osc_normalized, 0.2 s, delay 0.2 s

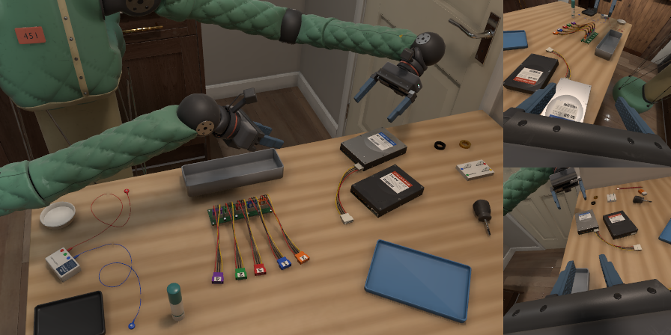R 602 443 160, -9 82 -57, 99 13 3, 44. L 527 769 116, 24 -81 -54, -97 -26 -5, 110. Camera 1407 100 863, -69 25 -67, 34 94 0

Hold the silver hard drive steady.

[0.050, 0.272, -0.121, -0.031, 0.016, 0.020, 0.25, 0.074, 0.055, -0.123, 0.010, 0.019, -0.056, -1.00]
